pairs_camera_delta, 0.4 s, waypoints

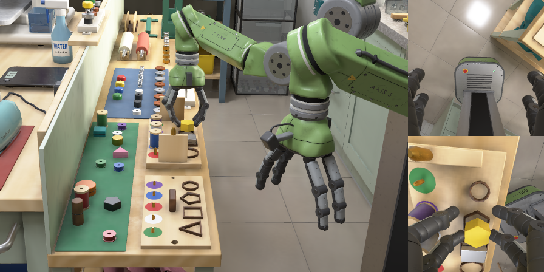R -48 -44 1558, -3 95 30, 99 -2 17, 41, tips 18 -29 147, 18 29 147, -18 24 148, -18 -22 148. L 155 103 969, -4 92 40, -58 -35 74, 126, tips 18 74 147, 18 -74 147, -18 -74 147, -18 74 147. Base. Camera 636, 4 -92 -40

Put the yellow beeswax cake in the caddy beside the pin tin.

R: position x=-1 y=+8 z=+3 rotation rx=-0.6 ry=+1.4 rz=+0.6 grip=-1 thumb thumb_x=+0 thumb_y=+1 thumb_z=+0 index index_x=+0 index_y=-1 index_z=+0 middle middle_x=+0 middle_y=-17 middle_z=-5 ring ring_x=+0 ring_y=+17 ring_z=-6 | L: position x=+0 y=+0 z=+0 rotation rx=+0.0 ry=+0.0 rz=+0.1 | base forward=+0 left=+0 turn_left=+0.0
